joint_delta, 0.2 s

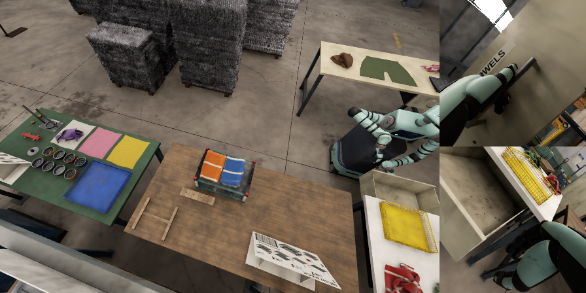R joints 66 107 -32 138 98 -70 73, 492 -271 843, 0 0 -100, 98 19 0, 30, tips 13 18 104, 17 61 105, 3 61 105. L joints 27 14 -52 96 -75 -71 120, 523 17 625, 91 -3 -42, -42 -1 -91, 0, tips 55 -79 68, 19 -48 72, 4 -49 76. Torso joints 67. Base. Camera 1563 -1293 2125, -51 -15 -85, -31 95 2

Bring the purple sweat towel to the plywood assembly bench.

R500501500501500500500501t500500500i500501500m500500500 L497495500503497491486500t502502501i500500500m500500500 B500500500
